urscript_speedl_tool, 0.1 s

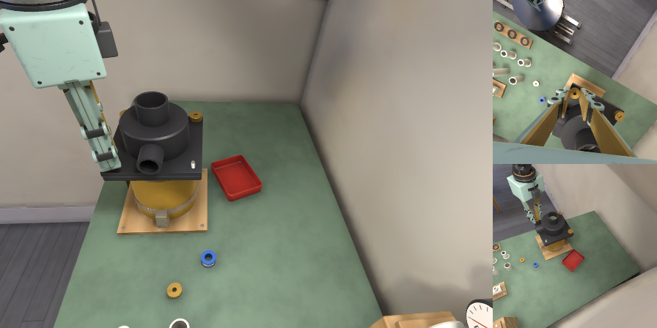R -214 348 362, 3 100 3, -45 -1 89, 26. Camera 581, 7 70 71, 100 -9 0

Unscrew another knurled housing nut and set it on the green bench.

speedl(in_tool([0.003, 0.004, 0.000, 0.00, 0.01, -0.06]), a=5)
rq_move(255)
